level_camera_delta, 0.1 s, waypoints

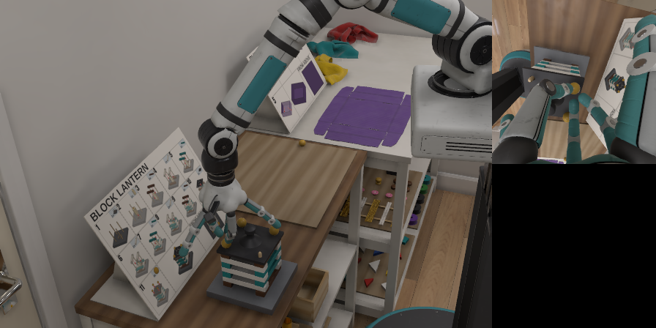R -91 899 1122, 0 100 0, -38 0 92, 16, tips 0 -16 146, 112 -36 130, 9 12 147, -9 13 147, -112 -36 130. Base. Camera 1074, -3 54 84, 100 5 0

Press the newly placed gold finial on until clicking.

R500500500500499499484t500509500i501500499m493492501r505492500l498499500 B500500500
